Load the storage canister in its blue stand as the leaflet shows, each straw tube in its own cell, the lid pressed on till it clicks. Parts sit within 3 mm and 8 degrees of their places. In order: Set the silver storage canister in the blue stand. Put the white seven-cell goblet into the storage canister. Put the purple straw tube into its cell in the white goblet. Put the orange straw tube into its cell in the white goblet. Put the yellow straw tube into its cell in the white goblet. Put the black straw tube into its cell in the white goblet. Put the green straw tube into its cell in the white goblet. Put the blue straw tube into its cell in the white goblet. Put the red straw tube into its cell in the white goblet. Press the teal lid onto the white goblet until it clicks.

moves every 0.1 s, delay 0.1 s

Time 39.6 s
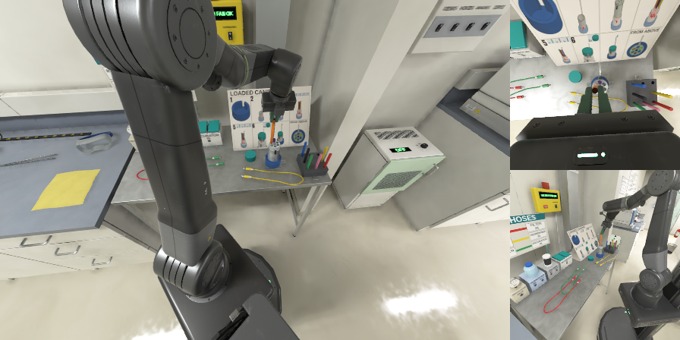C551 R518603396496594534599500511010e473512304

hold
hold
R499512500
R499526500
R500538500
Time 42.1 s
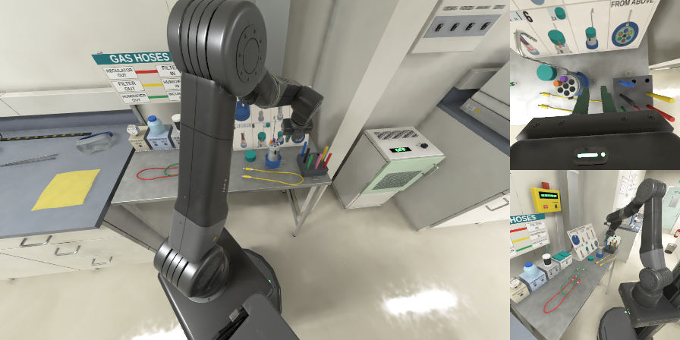C551 R541627393496594534599500511021e489521317

R549501493
R549501493500500499503
R547501493
R544501494
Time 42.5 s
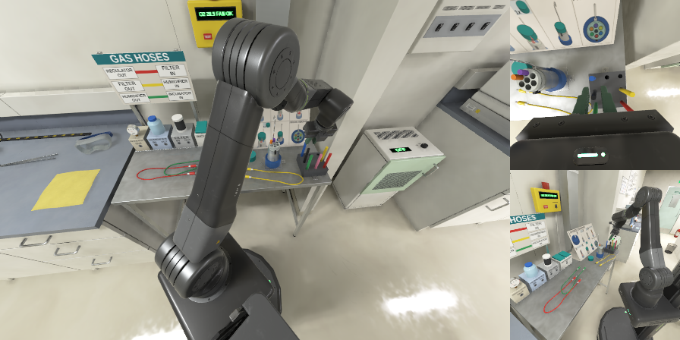C551 R562628391496594534599500511021e501527320

R536502495
R526503496
R513502498
R504501499
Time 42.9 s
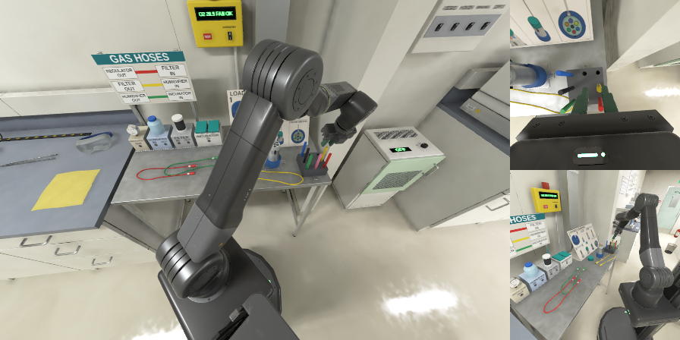C551 R578629389496594534599500512024e510533322

hold
R499500500
hold
hold
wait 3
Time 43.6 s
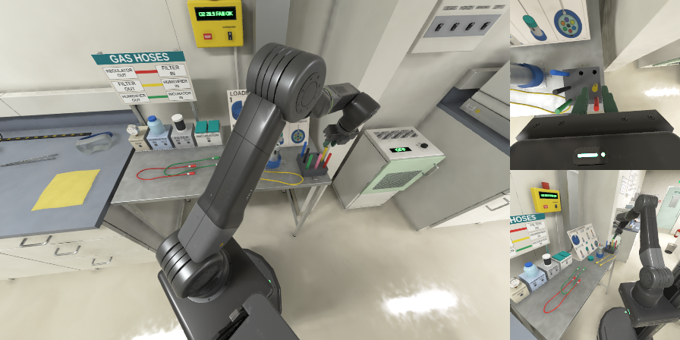C551 R580630389496594534599500511024e511534322

R498499500
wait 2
R499499500
hold
R499503500
R498509500
R498511500
